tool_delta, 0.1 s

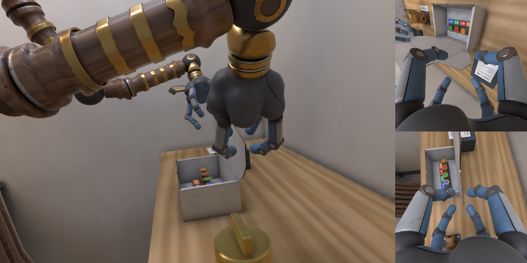R 78 115 471, 0 75 66, 70 47 -54, 46, tips 0 -33 179, 33 0 179, 0 33 179, -33 0 179. L 31 115 834, 17 75 -63, -82 46 33, 90, tips 0 55 178, 55 0 178, 0 -54 179, -55 0 179. Base. Camera 319, -2 19 98, 99 11 0

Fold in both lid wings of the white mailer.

R500500504500500503501t500500500i500500501m500500501r500500501 L500500506500500497499t500498500i498500500m500503500r503500500 B500500500
